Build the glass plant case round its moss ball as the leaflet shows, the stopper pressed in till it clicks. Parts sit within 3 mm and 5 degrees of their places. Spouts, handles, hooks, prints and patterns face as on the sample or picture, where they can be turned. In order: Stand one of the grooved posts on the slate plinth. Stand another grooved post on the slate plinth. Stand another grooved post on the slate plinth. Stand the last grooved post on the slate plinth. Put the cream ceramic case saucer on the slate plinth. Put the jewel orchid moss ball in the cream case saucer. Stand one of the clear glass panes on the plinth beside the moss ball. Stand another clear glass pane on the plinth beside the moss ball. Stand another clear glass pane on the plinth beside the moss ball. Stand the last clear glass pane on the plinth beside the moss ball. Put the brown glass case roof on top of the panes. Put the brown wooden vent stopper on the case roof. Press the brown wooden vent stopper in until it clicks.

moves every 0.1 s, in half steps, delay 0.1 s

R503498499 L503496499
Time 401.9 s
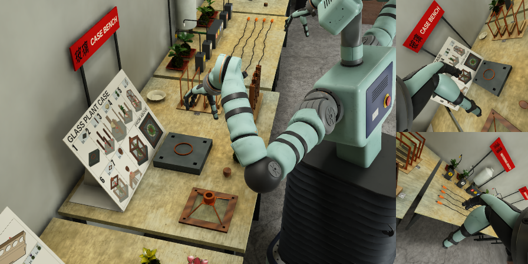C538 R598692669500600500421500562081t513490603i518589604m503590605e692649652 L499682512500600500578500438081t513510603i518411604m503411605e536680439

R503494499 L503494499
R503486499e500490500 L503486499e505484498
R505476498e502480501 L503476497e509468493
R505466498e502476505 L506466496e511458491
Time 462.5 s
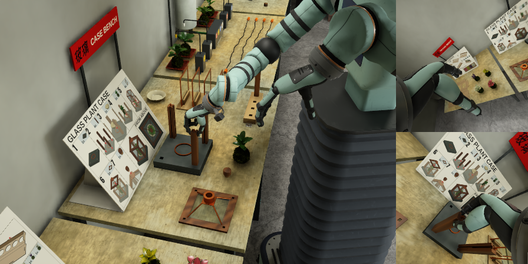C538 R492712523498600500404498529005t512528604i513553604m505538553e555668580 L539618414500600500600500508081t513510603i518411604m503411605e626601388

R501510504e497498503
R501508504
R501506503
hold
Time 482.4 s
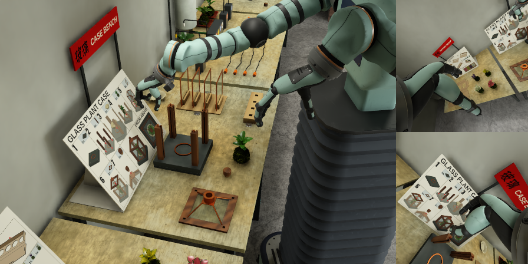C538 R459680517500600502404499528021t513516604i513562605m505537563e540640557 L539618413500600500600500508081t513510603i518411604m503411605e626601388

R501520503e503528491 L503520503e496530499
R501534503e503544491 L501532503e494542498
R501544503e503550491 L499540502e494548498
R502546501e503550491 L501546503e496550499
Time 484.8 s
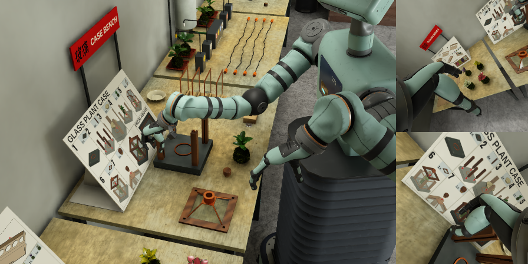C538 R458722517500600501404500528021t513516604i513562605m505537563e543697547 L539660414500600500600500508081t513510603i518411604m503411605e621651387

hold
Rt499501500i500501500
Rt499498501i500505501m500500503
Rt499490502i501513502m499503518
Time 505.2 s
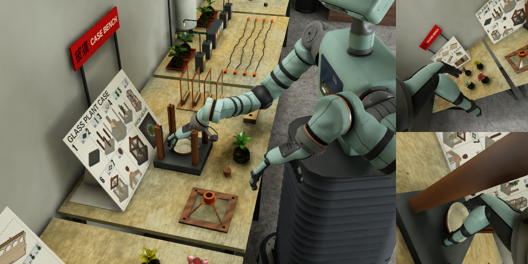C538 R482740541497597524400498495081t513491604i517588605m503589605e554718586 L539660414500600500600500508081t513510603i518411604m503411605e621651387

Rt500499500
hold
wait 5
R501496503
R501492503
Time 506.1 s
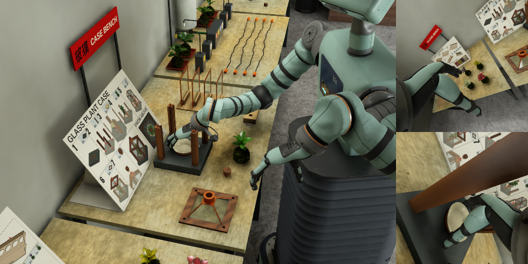C538 R482740541497597524400498494081t513489603i518589604m503590605e554718586 L539660414500600500600500508081t513510603i518411604m503411605e621651387

R501484503
R502474501
R502458501
R501444503e485488488
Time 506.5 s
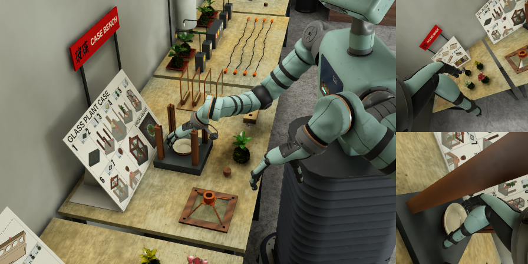C538 R482736541497597524400498494081t513489603i518589604m503590605e554718584 L539660414500600500600500508081t513510603i518411604m503411605e621651387

R501432503e475478493
R501424503e470476490
R501418503e467472486
R502418501e469472481
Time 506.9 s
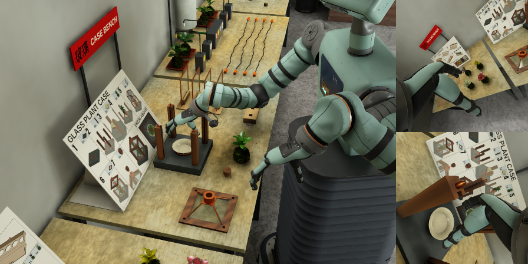C538 R482721541497597524400498494081t513489603i518589604m503590605e548713582 L539660414500600500600500508081t513510603i518411604m503411605e621651387

R502428501e473472480
R504442501e475474487
R503460503e480480495
R501478503e487486500
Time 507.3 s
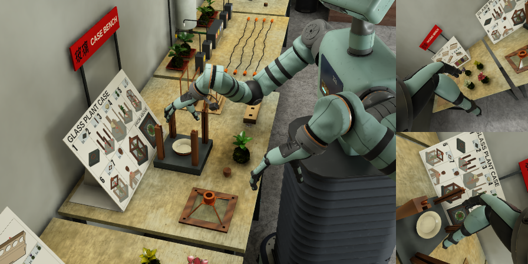C538 R482707541497597524400498494081t513489603i518589604m503590605e543708579 L539660414500600500600500508081t513510603i518411604m503411605e621651387

hold
R501496503
hold
hold
R502492501e506500487 L504492501
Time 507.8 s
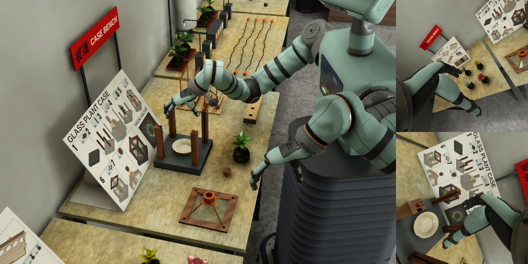C538 R482705541497597524400498494081t513489603i518589604m503590605e542707579 L539660414500600500600500508081t513510603i518411604m503411605e621651387

R504478501e522498461 L504478501e506478502
R503460503e533484448 L505462504499500502500e508456501
R504448501e534468444 L507450505e509444503
R504444501e533460442 L506444502e506440502
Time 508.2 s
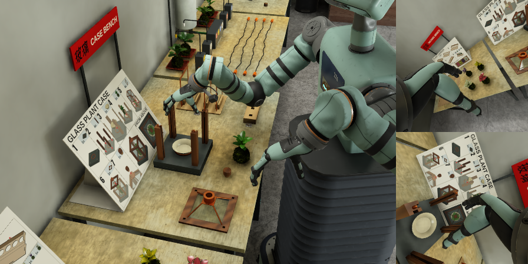C538 R482699541497597524400498494081t513489603i518589604m503590605e548704568 L539654414499600500600501508081t513510603i518411604m503411605e622643387

R503452503e528460455 L501450503e504444501
R501460503e524460468 L499458504e504450501
R499464502e524460468 L499462504e506454502
R499464502e528460463 L501462503e504454501
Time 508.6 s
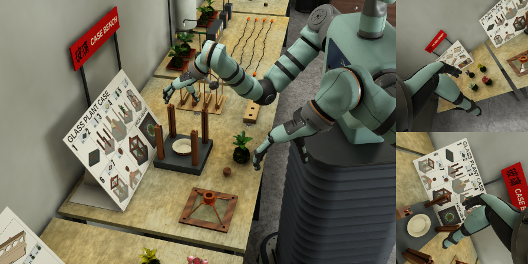C538 R482689541497597524400498494081t513489603i518589604m503590605e554694559 L539644414499600500600501508081t513510603i518411604m503411605e623631387

R501472503e530460464 L501470503e506460500
Re529474466 L501486503500500500500e503476499
hold
hold
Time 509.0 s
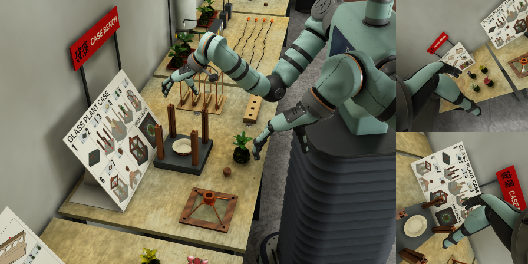C538 R482685541497597524400498494081t513489603i518589604m503590605e559689552 L539640414500600500600500508081t513510603i518411604m503411605e624625387

L499496502500500500500
hold
L503494503
R506496502497500501500
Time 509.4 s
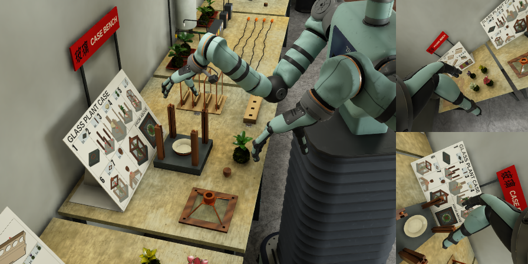C538 R482685541497597524400498495081t513489603i518589604m503590605e559689552 L538640413500600500600500508081t513510603i518411604m503411605e624626387

R509500503495500502500
R515506505488502504500e514518515
R523514508478502507500e522530529
R530520510473502510500e532542543
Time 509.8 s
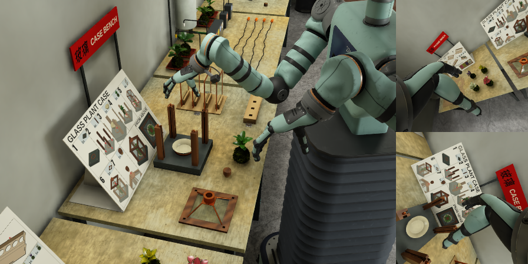C538 R484687541494598517400495496081t513489603i518589604m503590605e562693556 L539640413500600500600500508081t513510603i518411604m503411605e624626387

R536524512468504512500e538548555
R538526513466506514500e544548568
R538528511464506513500e547542578
R538526511464506511500e548536582
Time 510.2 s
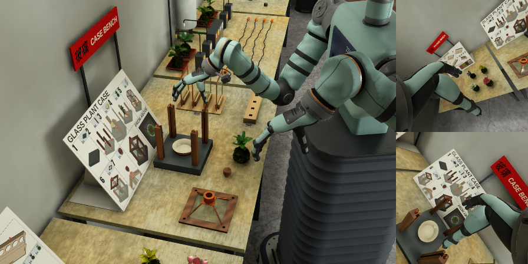C538 R491693542484599494401484501081t513489603i518589604m503590605e572703571 L539640414500600500600500508081t513510603i518411604m503411605e624626387

R537522511464508511500e547528584
R532516511465508509500e543520583
R530508510463508508500e538510579
R528504510464508507500e540506569
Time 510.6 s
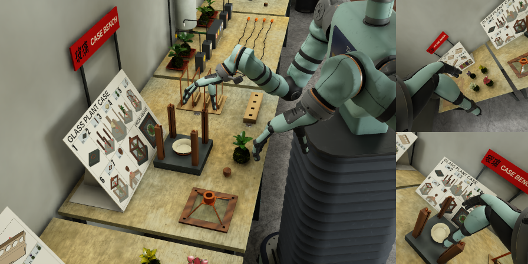C538 R498697543475592469403478512081t513489603i518589604m503590605e582708589 L539640414500600500600500508081t513510603i518411604m503411605e624626387

R528504510464508507500e548508544
R528502510464508507500
R529502508464508507500
R526502509464510507500
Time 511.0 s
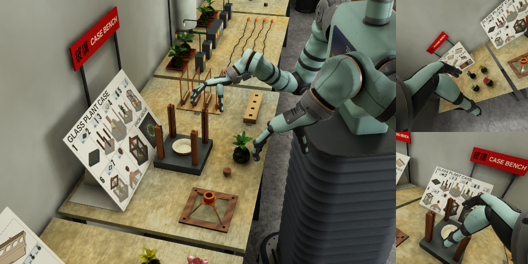C538 R504698544468579447406478525081t513489603i518589604m503590605e595710595 L539640414500600500600500508081t513510603i518411604m503411605e624626387

R526502509463510508500
R527502507465510509500e568502506
R529502508466510507500e561496519
R529502508466510507500e561496513
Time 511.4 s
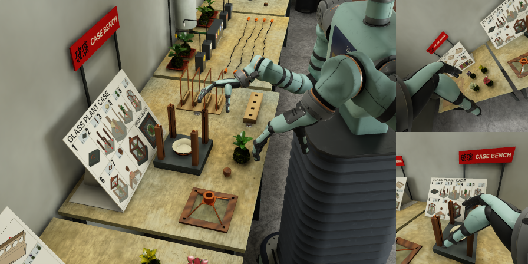C538 R510698545458559431410481538081t513489603i518589604m503590605e610711597 L539640413500600500600500508081t513510603i518411604m503411605e624626387

R527504507465508509500e565496495
R531504509468504506500e563494496
R537502509472500503500e556488511 L501496503
R547500510478490497500e541480548
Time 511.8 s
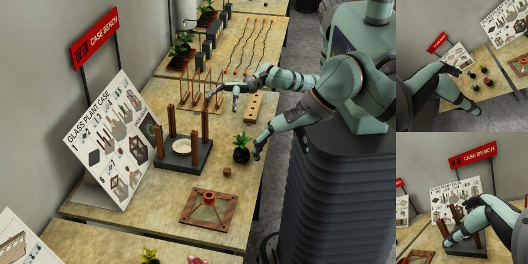C538 R516699546452539421412487546081t513489603i518589604m503590605e624709598 L539640413500600500600500508081t513510603i518411604m503411605e624626387

R557500511486478493500
R559504512493470491500
R559510514495468490500
R547530512496474492500
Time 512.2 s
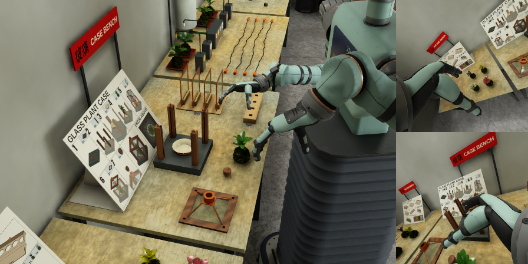C538 R530700547469533411405496532081t513489603i518589604m503590605e627700619 L539639414500600500600500508081t513510603i518411604m503411605e624626388

R530556506498482495500
R516580503
R506596500498498499500
R500598500
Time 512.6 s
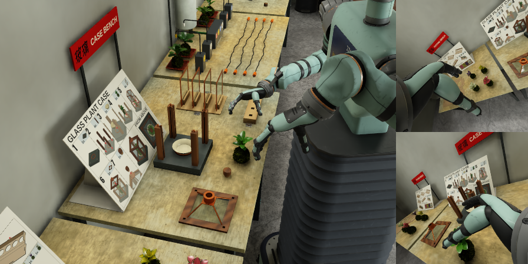C538 R536715548480532407402500521081t513489603i518589604m503590605e626695627 L539639414500600500600500508081t513510603i518411604m503411605e624626387

R499592502
R501574503
R501552503
R499528502
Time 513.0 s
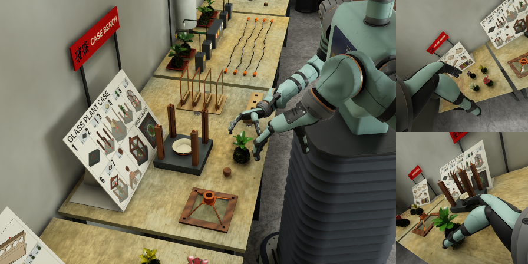C538 R536734548480531407402500521081t513489603i518589604m503590605e621697626 L539640414500600500600500508081t513510603i518411604m503411605e624626387

R500512500
R500504500
hold
hold
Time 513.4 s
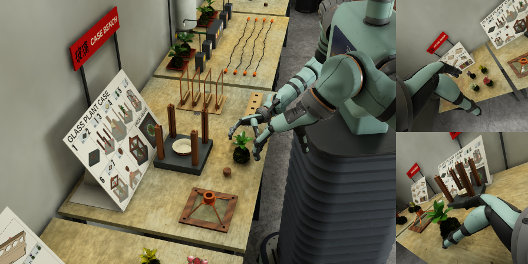C538 R536737548480531407402500521081t513489603i518589604m503590605e621698625 L539640414500600500600500508081t513510603i518411604m503411605e624626387

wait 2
R499492502498498499500
R499482502499494497500
R499464502499484496500
R497446501498476493500
